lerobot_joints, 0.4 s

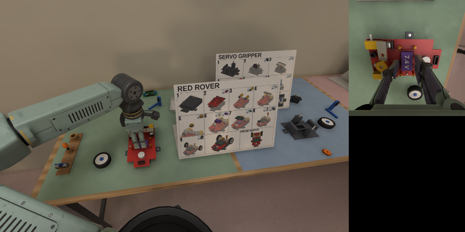R joints -73 104 88 123 77 84 40, 619 73 75, 0 0 -100, -100 0 0, 38. Torso joints 620. Base. Head -8 45. Camera 237 -11 572, 70 -10 -71, -14 -99 0
{"j1.pos": -73.2, "j2.pos": 104.2, "j3.pos": 87.5, "j4.pos": 123.3, "j5.pos": 76.9, "j6.pos": 84.5, "j7.pos": 40.4, "grip.pos": 32, "t1.pos": 620.4, "forward.pos": 0.0, "left.pos": 0.0, "turn_left.pos": 0.0, "pan.pos": -8.0, "tilt.pos": 44.9}

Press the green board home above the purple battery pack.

{"j1.pos": -80.2, "j2.pos": 108.7, "j3.pos": 75.7, "j4.pos": 130.7, "j5.pos": 79.3, "j6.pos": 82.0, "j7.pos": 36.5, "grip.pos": 32, "t1.pos": 620.3, "forward.pos": -0.1, "left.pos": 0.0, "turn_left.pos": 0.0, "pan.pos": -8.0, "tilt.pos": 44.9}
